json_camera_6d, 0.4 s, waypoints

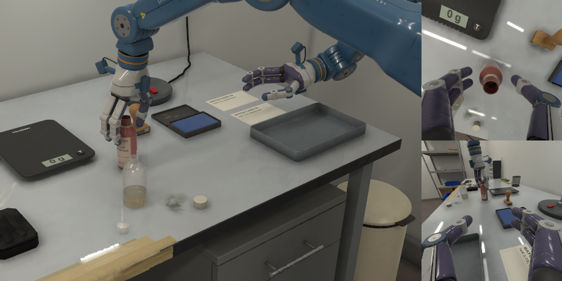R 111 -121 1432, -88 32 -35, -46 -42 78, 68, tips 0 -43 146, 12 42 147, -12 42 147. L -173 -25 1255, -14 84 53, 53 -38 76, 68, tips 0 43 145, 12 -42 147, -12 -42 147. Camera 1404, 2 -89 -46
{"right": {"position": [0.111, -0.121, 1.432], "rotation": [-0.099, -0.849, -0.520, -0.460, -0.424, 0.780], "gripper": 0.068, "thumb": [0.000, -0.043, 0.146], "index": [0.012, 0.042, 0.147], "middle": [-0.012, 0.042, 0.147]}, "left": {"position": [-0.173, -0.025, 1.255], "rotation": [-0.837, -0.386, 0.387, 0.528, -0.384, 0.757], "gripper": 0.068, "thumb": [0.000, 0.043, 0.145], "index": [0.012, -0.042, 0.147], "middle": [-0.012, -0.042, 0.147]}}

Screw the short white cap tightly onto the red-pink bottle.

{"right": {"position": [0.111, -0.121, 1.432], "rotation": [-0.098, -0.849, -0.520, -0.460, -0.424, 0.780], "gripper": 0.068, "thumb": [0.000, -0.044, 0.146], "index": [0.012, 0.042, 0.147], "middle": [-0.012, 0.042, 0.147]}, "left": {"position": [-0.173, -0.018, 1.259], "rotation": [-0.837, -0.389, 0.386, 0.528, -0.385, 0.757], "gripper": 0.067, "thumb": [0.000, 0.043, 0.146], "index": [0.012, -0.041, 0.147], "middle": [-0.012, -0.041, 0.147]}}
